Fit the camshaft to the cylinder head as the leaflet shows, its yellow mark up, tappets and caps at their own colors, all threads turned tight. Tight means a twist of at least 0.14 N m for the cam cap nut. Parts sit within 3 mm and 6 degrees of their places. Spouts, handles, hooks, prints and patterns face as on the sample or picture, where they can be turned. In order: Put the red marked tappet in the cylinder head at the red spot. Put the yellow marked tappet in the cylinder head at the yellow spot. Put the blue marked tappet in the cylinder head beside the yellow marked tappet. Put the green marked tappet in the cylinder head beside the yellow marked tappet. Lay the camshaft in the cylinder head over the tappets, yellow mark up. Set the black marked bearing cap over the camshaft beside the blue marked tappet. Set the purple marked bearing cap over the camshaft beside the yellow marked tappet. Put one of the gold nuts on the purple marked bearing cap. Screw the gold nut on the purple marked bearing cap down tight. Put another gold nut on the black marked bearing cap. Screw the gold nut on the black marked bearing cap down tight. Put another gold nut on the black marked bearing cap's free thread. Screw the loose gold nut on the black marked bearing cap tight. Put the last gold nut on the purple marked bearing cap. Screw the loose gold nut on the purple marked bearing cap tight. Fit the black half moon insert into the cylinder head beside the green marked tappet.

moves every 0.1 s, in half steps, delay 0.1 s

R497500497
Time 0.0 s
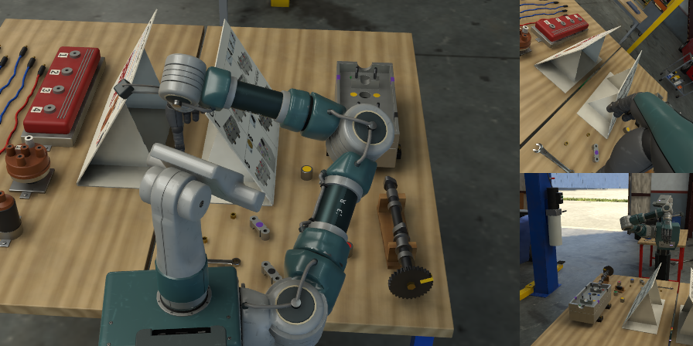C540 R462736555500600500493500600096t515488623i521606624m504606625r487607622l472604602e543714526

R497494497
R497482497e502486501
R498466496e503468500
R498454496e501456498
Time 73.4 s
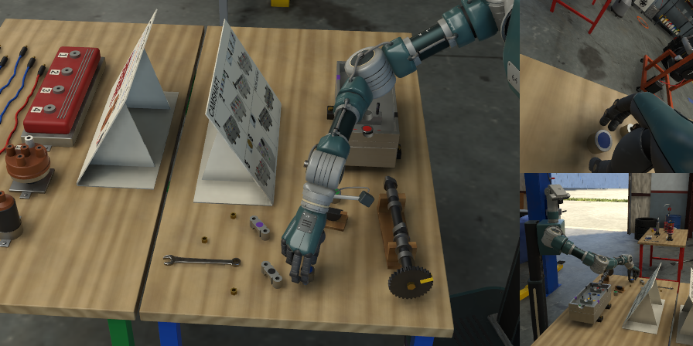C540 R527820548500600500456500410045t515517624i523577626m506577626r490540566l479539560e566759647

Rt500509500i500491500m500491500
Rt500513500i500487500m500488500
Rt500502500i500497500m500497500
Rt501505499i500497499m500497499r500500499l500500499
Rt501511497i499495498m500495498r500500497l500500497
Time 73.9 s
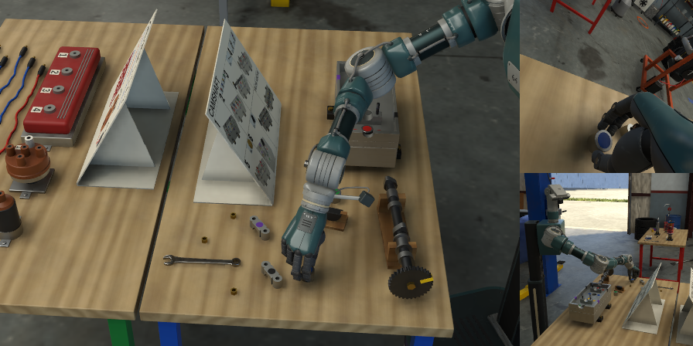C540 R527820548500600500456500410028t515525624i524568626m506568626r490540566l479539560e566759647

Rt502518495i499490498m500491497
Ri499491498r500500497
Rt501515496r500500497l501501498
Rl501501498
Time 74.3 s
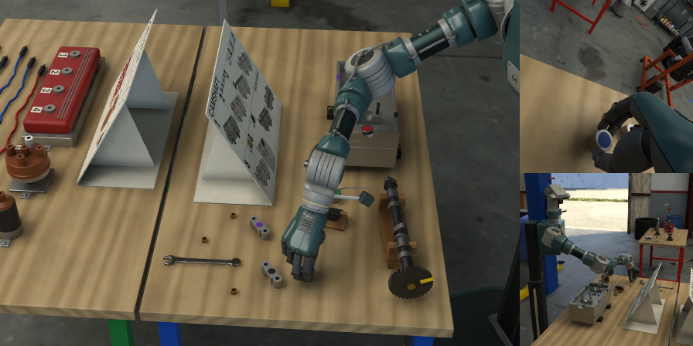C540 R527820548500600500456500410023t515528623i524566625m506567625r490540562l479539557e566759647

Rr500500497l501501498
R503498497r500500497l500500498
R503492497
R504482498r499501498l500500498
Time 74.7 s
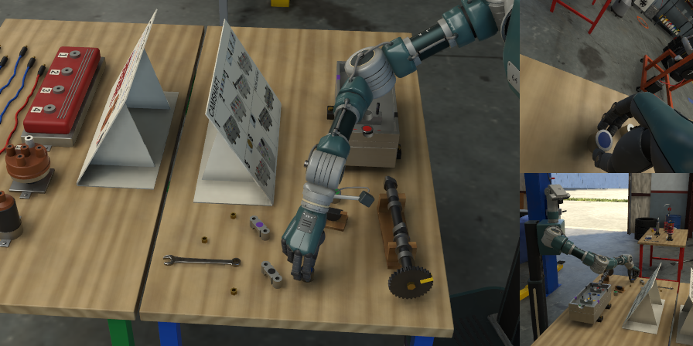C540 R527820547500600500456500410023t515528624i524566625m506567625r491540559l479540554e566759647

R503466500
R503454500
R503438500r500501499l500501499e485470509
R501428498e482464506
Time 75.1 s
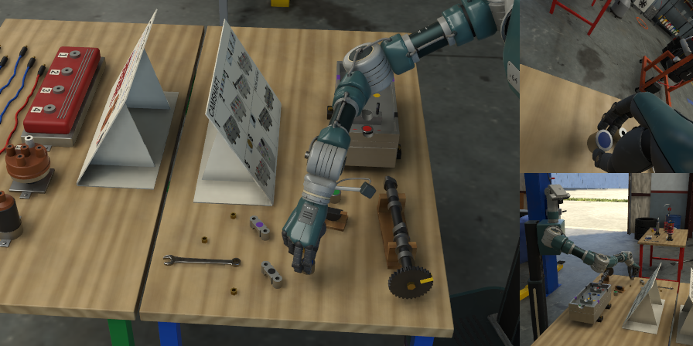C540 R527811548500600500456500410023t515528624i524566625m506567625r490541557l479540552e563755649

R501432498e486468504
R504444498r500501499l500501499e490476502
R504460498e493482502
R503476500
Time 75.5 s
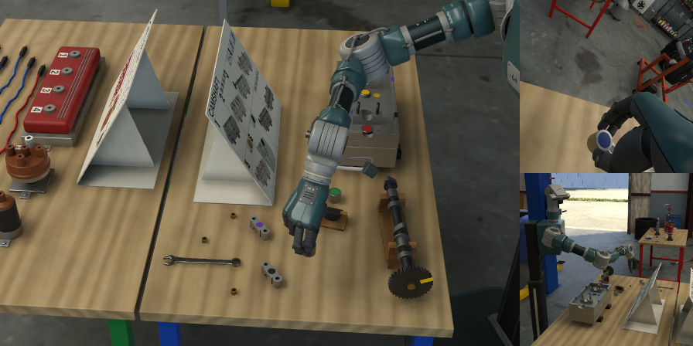C540 R527799547500600500456500410023t515528624i524566625m506567625r490542556l478542551e561749650

hold
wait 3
R504498498
R504500498
R504500498
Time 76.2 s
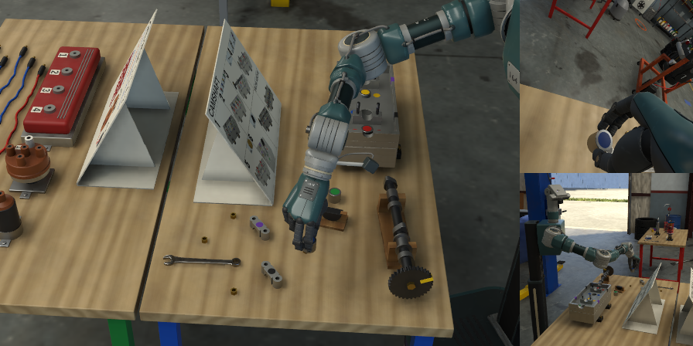C540 R527798548500600500456500410023t515528624i524566625m506567625r490542556l478542551e561749650

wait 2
B498502497
B491509488
B481519476
B471529463
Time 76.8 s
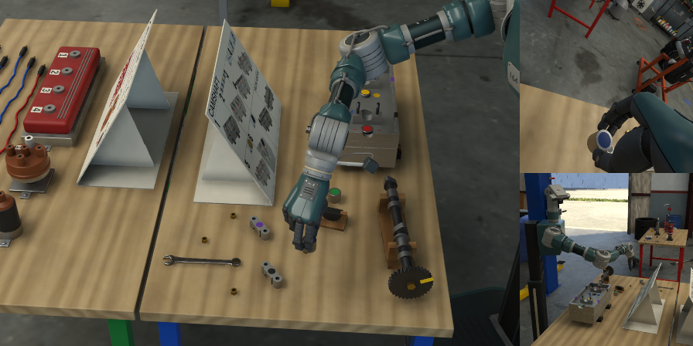C540 R528798549500600500454500411023t515528624i524566625m506567625r490542556l478542551e566749651

B463538454
B458543447
B456546444
B458545444
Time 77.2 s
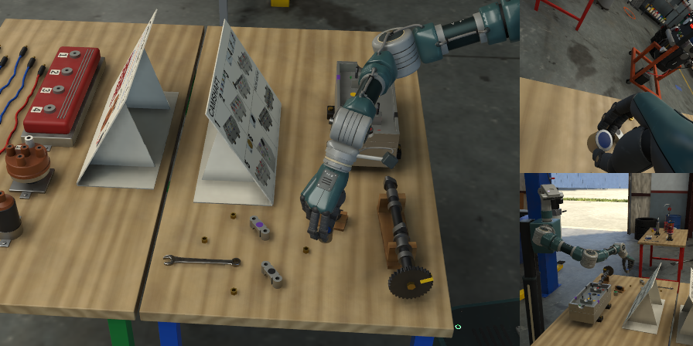C540 R540798557500600500442500418023t515528624i524566625m506567625r490542556l478542551e592749652

B461542448
B466536455
B472528464
B481519475
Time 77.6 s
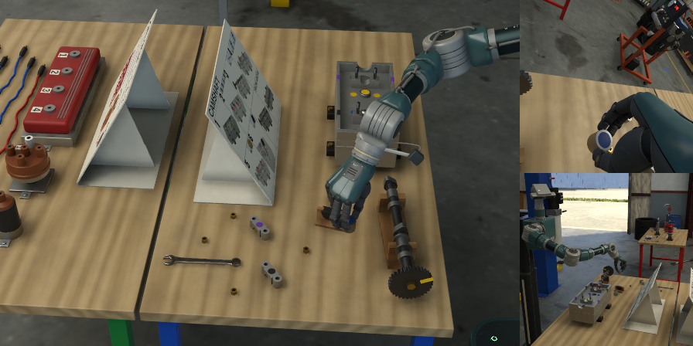C540 R551798563500600500431500428023t515528624i524566625m506567625r490542556l478542551e616749651

B492509488
hold
hold
hold
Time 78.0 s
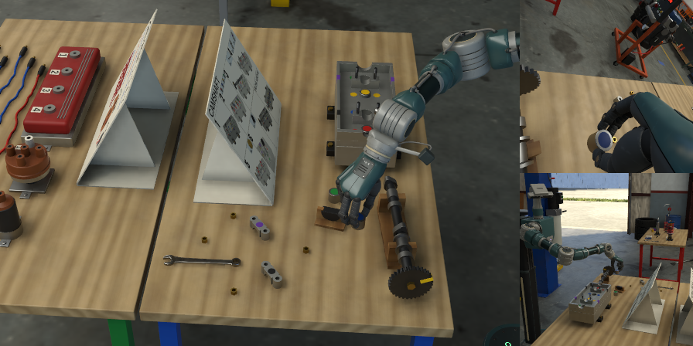C540 R553798565500600500429500430023t515528624i524566625m506567625r490542556l478542551e619749650

hold
hold
hold
hold
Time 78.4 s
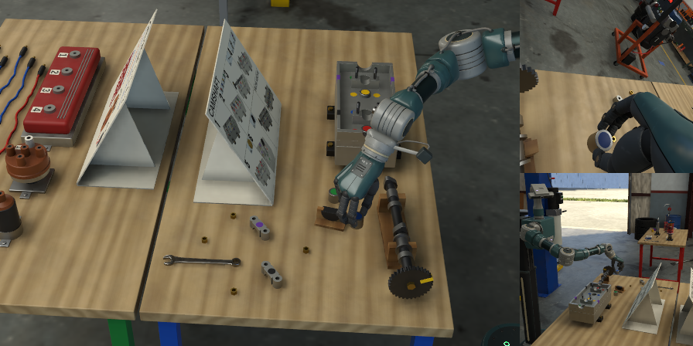C540 R554798565500600500429500430023t515528624i524566625m506567625r490542556l478542551e619749651

hold
R504496508500502500500
R506492521500506500500
R510486542500510500500
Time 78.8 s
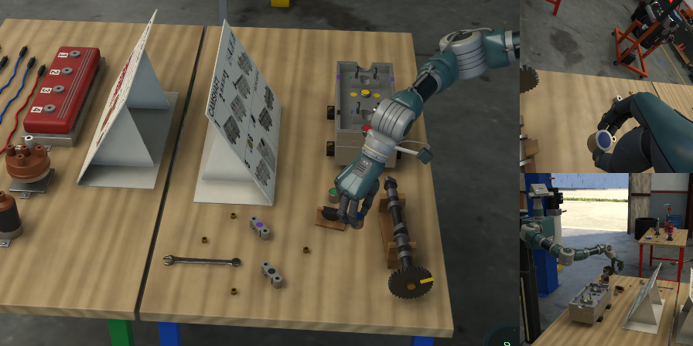C540 R554798566500600500428500431023t515528624i524566625m506567625r490542556l478542551e619749653

R513480560500516500500
R518474582500520500500
R520472596500524500500
R521470605500526500500
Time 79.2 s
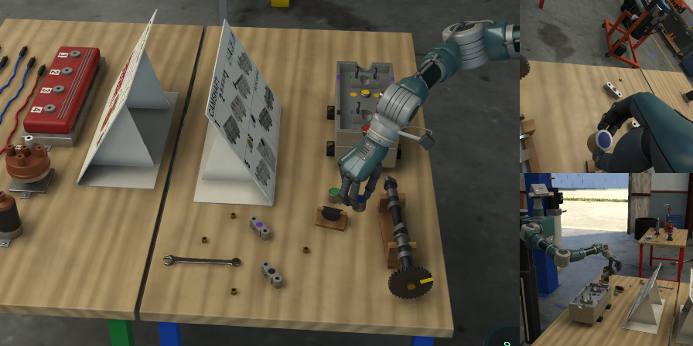C540 R556793581500600500420500440023t515528624i524566625m506567625r490542556l478542551e625748667

R519468606500526500500e541480580
R521466605501526498500t503515496r500501500e543476577
R521466605501526498500e546476571
R521468605500526500500e551480567
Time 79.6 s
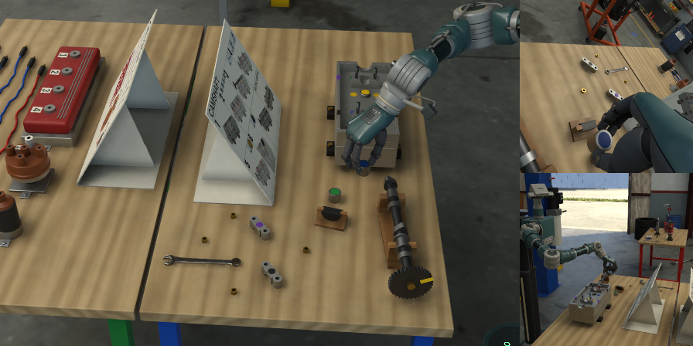C540 R560787604500600500410500457023t515528624i524566625m506566625r490543556l478542551e634744683

R519468606500526500500e553478564
R519468606501526498500
R519466606501528498500
R521468605500528500500
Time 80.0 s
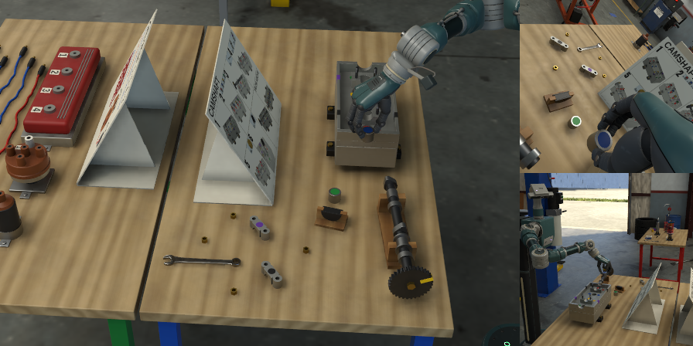C540 R564780627500600500403500475023t516528624i524567625m506566625r490543556l478542551e646739696

R522468606500526500500t500515496
R522472606500526500500
R521480605500526500500
R518514592501524498500e551482529
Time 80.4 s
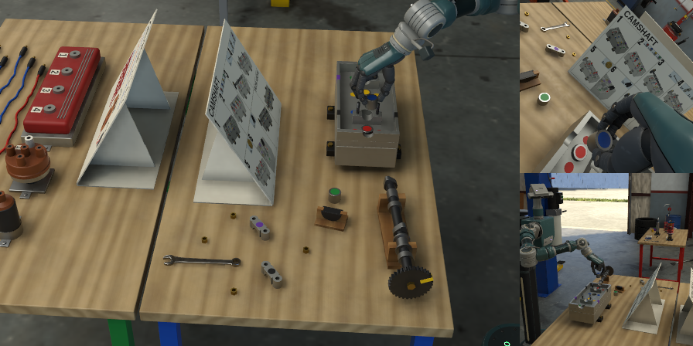C540 R568774650500600499400500495023t515528624i524566625m506566625r490543556l478542551e659734705

R513548575501518498500
R507568545500512500500
R505568517
R503552500
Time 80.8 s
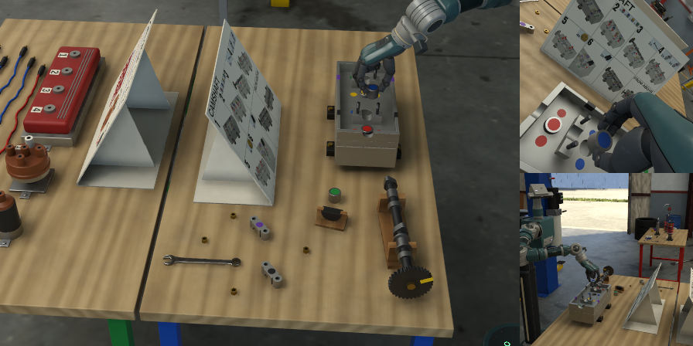C540 R570785664500600499400500506023t515528624i524566625m506566625r490543556l478542551e666735708

R503532497
R503514497
hold
hold
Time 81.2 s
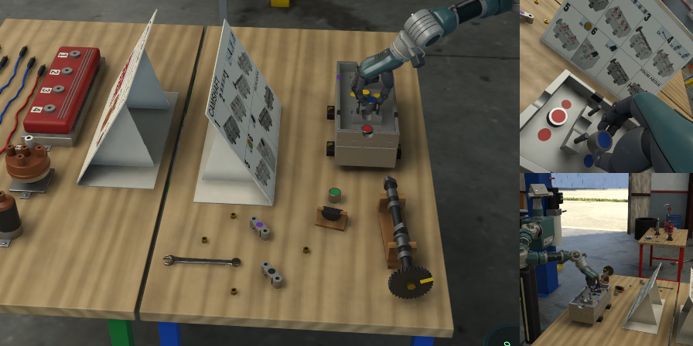C540 R570791664500600499400500506023t515528624i524566625m506566625r490543556l478542551e666737708

hold
hold
R501496498
hold
R500496500
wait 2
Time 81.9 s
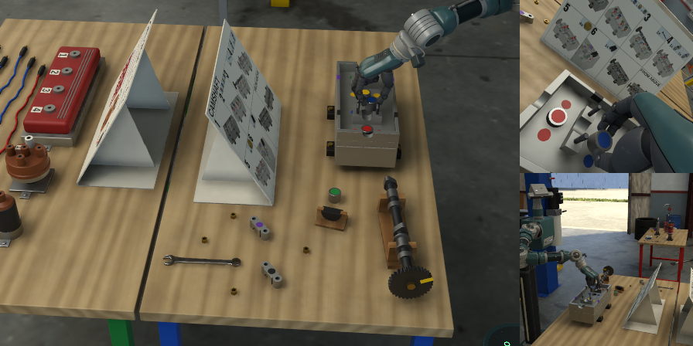C540 R570791664500600499400500506023t515528624i524566625m506566625r490543556l478542551e666737708

hold
R497504500495500496500
R495510503489500491500
R492514506486500489500
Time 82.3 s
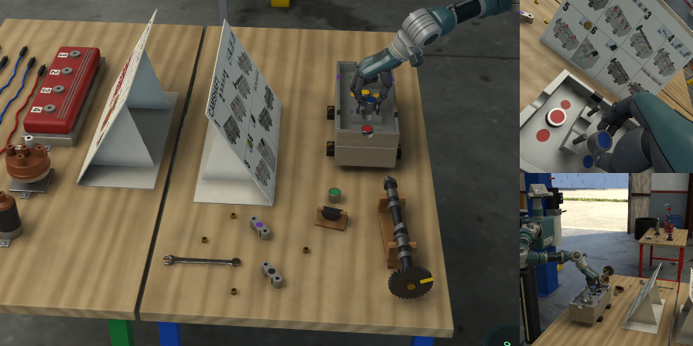C540 R569792665503600496400503506023t515528624i524566625m506566625r490543556l478542551e665737707

R492512506486500489500
R492510506486500489500
R492508509488500490500
R495508509492500494500
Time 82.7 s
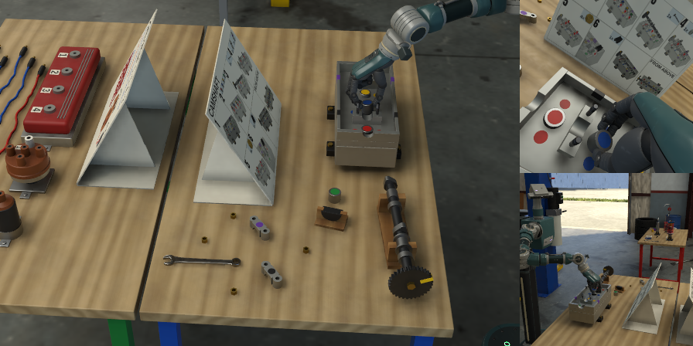C540 R567795667512598486401513506023t515528624i524566625m506566625r490543556l478542551e663738706

R497508503
R500506500
R501504498502500501500
R503504497508500506500
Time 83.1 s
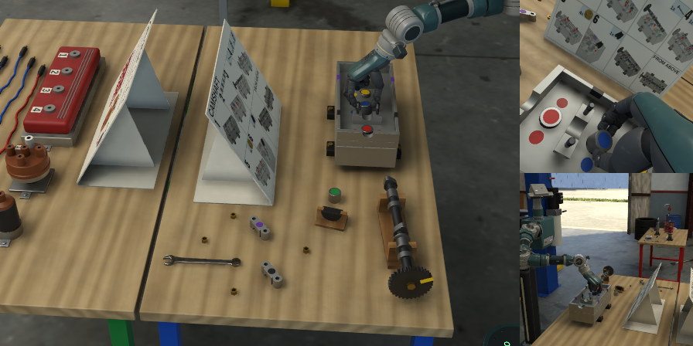C540 R567796667513598485401513505023t515528624i524566625m506566625r490543556l478542551e662739706

R506504492515500513500
R509504489522500518500
R510506488522500518500
R508510491514500511500
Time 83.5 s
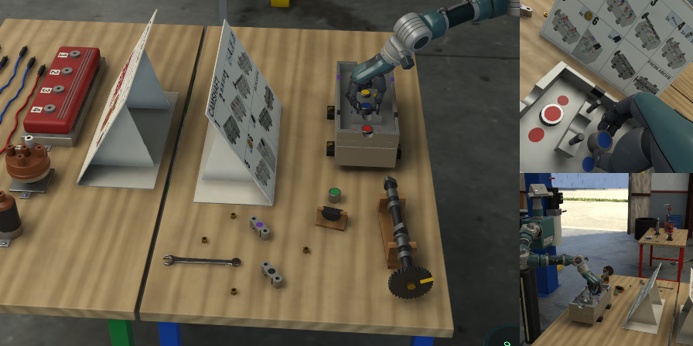C540 R568798666502600498400502506023t515528624i524566625m506566625r490543556l478542551e665739707

R504510495
hold
hold
hold
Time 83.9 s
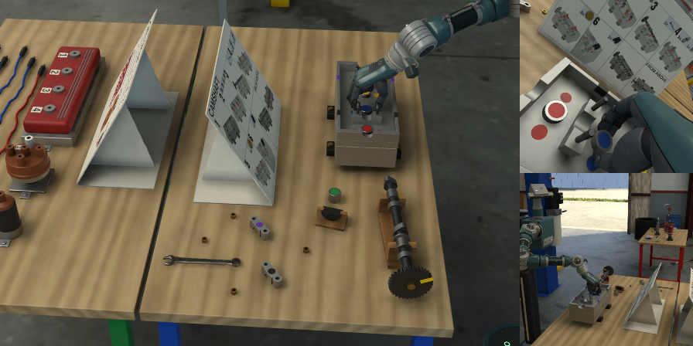C540 R568799666500600500400500506023t515528624i524566625m506566625r490543556l478542551e665740706

Rt501508498i499496499m500497499
R503496497t500499500i500499500m500499500
Ri500501500m500501500
Rt500499500i500502500m500502500
Rt500499500i500503500m500503500
Rt500498500i500503500m500503500
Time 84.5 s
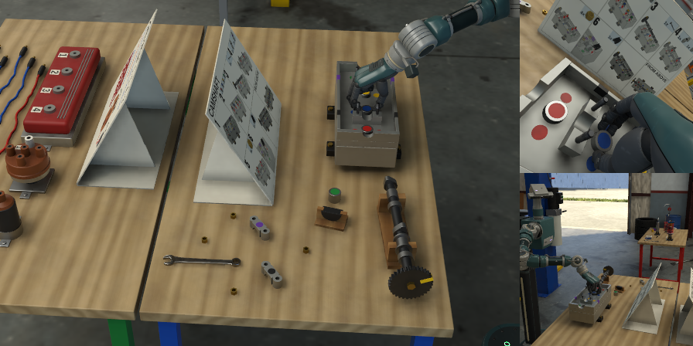C540 R568799666500600500400500506027t514526624i524568625m506569625r490543556l478542551e665740706

Rt500497500i500503500m500503500
Rt500496500r500500503l500500502
Rr500498506l501498505
R501498498t501498500i500501500r500499504l500498503
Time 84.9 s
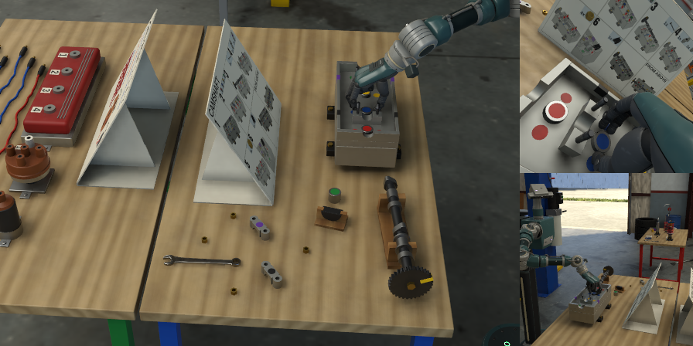C540 R568799666500600500400500506034t514523624i524571625m506572625r490543558l478542552e665740706

R501496498r500498506l501498505
R501488498l500500503
R503476497r500498503
R503454497r500500502l500500502
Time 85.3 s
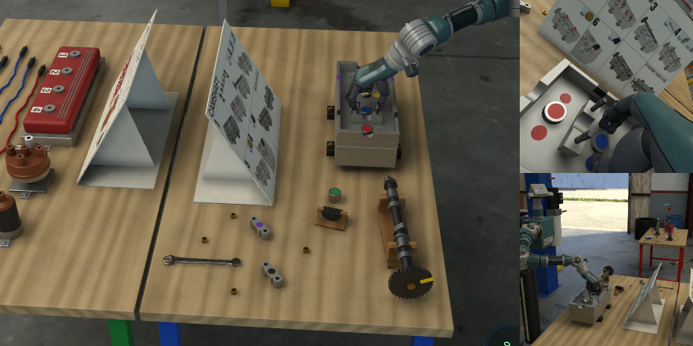C540 R568797666500600500400500506035t515522624i524572625m506572625r490541564l478540557e665739707

R503434497
R501410496r500500501
R497402487t500497500i500503500m500503500e490470502
R486426457500496500500t500494500i500505500m500506500e468482489
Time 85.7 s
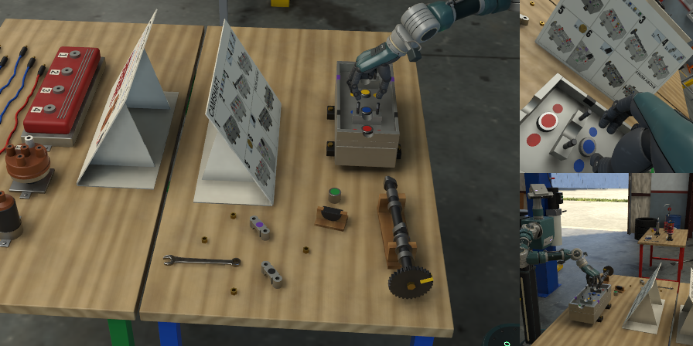C540 R568782666500600500400500506035t515522624i524572625m506572625r490540566l478540559e664734707

R472464423500494500500m500505500e440498472
R465506404501494498500e429516460
R462532402501494498500
R462546402500494500500
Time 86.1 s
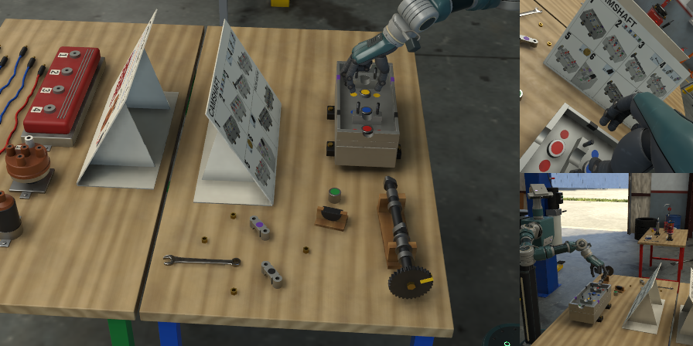C540 R561777650500600500400500503046t515516624i524577625m507577625r490540566l478540559e650736700

R464548401500494503500
R463546400500494503500
R463546400500492500500
R462548402500492500500
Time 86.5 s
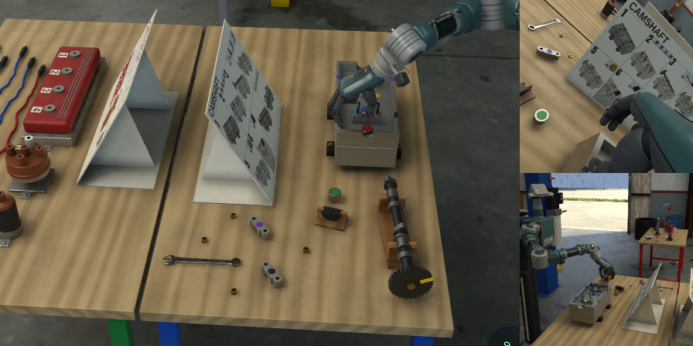C540 R553787630500600500400500498046t515516624i524577625m507577625r490540566l478540559e637744686

R465548407502494501500e452522430
R476552429500496503500
R484552453
R494546479499498502500
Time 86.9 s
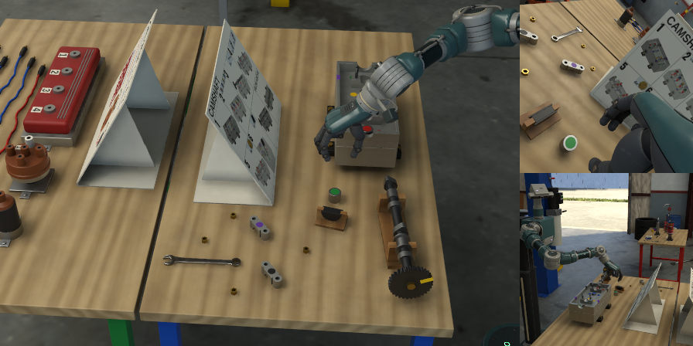C540 R546798613500600500400500494046t515516624i524577625m507577625r490540566l478540559e630749674

R498530493
R503514500
hold
R503498497
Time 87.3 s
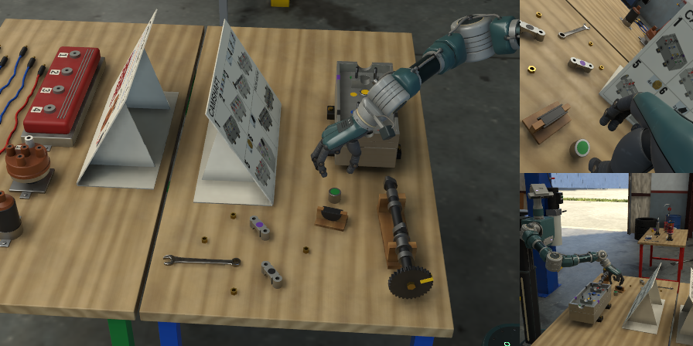C540 R546804611500600500400500493046t515516624i524577625m507577625r490540566l478540559e630751673

hold
hold
R501498498
R501504498
R501512498
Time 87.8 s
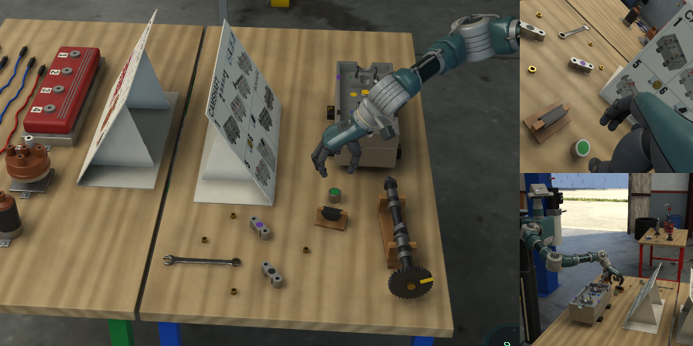C540 R546804611500600500400500493046t515516624i524577625m507577625r490540566l478540559e630751673

R503530497
R503548497
R503556497
R501552498
